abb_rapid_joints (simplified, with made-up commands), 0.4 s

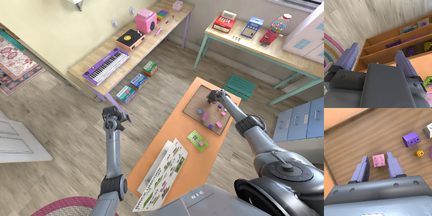R joints 21 40 -22 43 -25 -45 -77, 471 -634 836, 14 -42 -90, -95 -32 0, 44. L joints 18 -3 -11 79 3 -97 9, 529 155 960, 0 0 -100, 0 -100 0, 94. Torso joints 702. Base. Camera 215 -23 1731, 37 -16 -91, -39 -92 0
T_ROB_R: MoveAbsJ [20.7,39.8,-21.9,43.2,-25.0,-45.2,-77.4], v10, fine, tool0;
T_ROB_R: g_MoveTo 44.4;
T_ROB_L: MoveAbsJ [17.9,-3.2,-10.8,79.3,2.7,-97.5,8.6], v10, fine, tool0;
T_ROB_L: g_MoveTo 94.0;
Set_torso [701.6];
Set_base [0.0,0.0,0.0];

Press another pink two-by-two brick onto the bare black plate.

T_ROB_R: MoveAbsJ [23.2,36.4,-27.9,35.6,-15.9,-41.2,-79.7], v80, fine, tool0;
Set_base [-0.1,0.0,0.0];
